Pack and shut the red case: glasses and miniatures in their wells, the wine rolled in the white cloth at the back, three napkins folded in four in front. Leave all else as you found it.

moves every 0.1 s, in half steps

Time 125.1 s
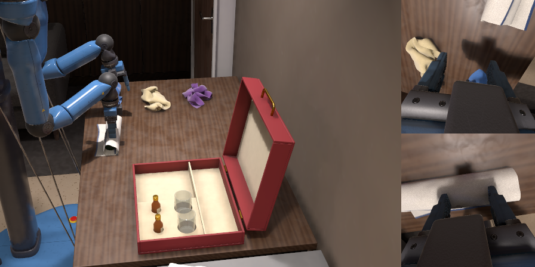C532 R417776695500600500512500401066e365730635 L418757751520598503403520488070e333728739

R473504496
R473504496
R473504496
R473504496
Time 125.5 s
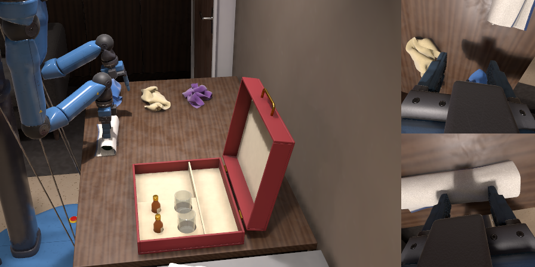C532 R411776694500600500512500401066e362730632 L418757751520598503403520488070e333728739

R474504495
R474504495
R473504496
R473504496
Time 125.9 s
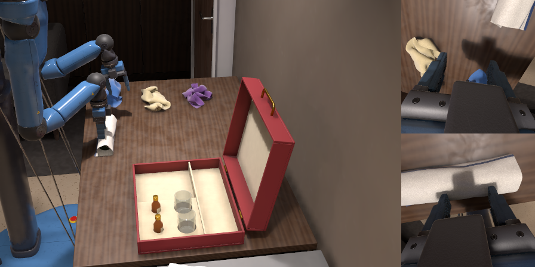C532 R406776694501600500512500401066e360729628 L418757751520598503403520488070e333728739

R474504495
R479502495
R487502499
R494502500
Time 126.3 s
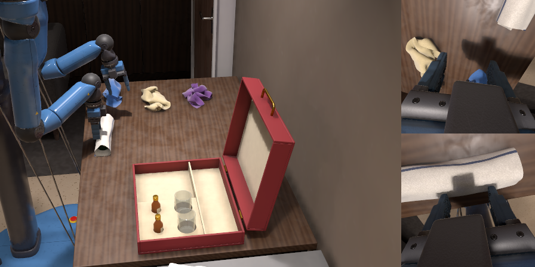C532 R401776693500600500512500401066e359729626 L418757750520598503403520488070e333728739

hold
hold
hold
hold
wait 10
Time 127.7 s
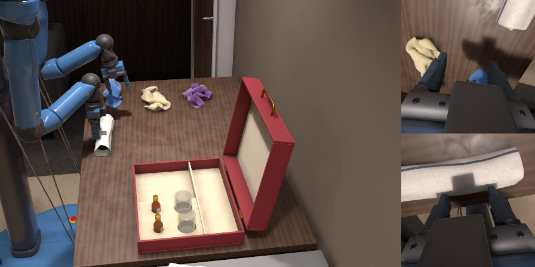C532 R401776693500600500512500401066e359729626 L418757750520598503403520488070e333728739

R504490500
R511480500
R527480503
R541486506
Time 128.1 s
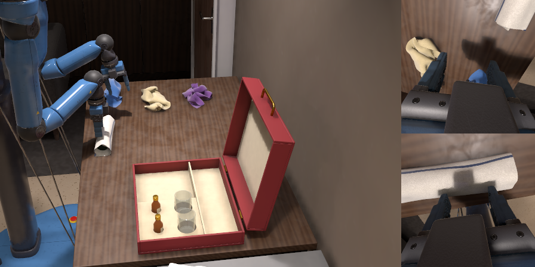C532 R405773693500600501512500401066e360729628 L418757750520598503403520488070e333728739

R545496506
R543506507
R532512505
R518514502
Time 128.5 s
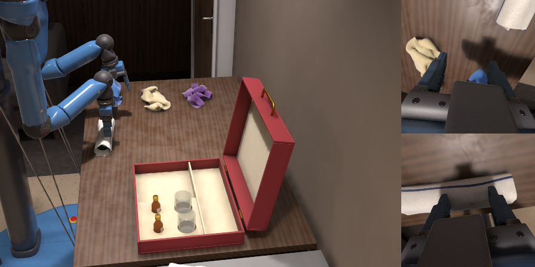C532 R413774694500600500512500401066e363730633 L418757751520598503403520488070e333728739

R506510500
hold
hold
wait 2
R500506500
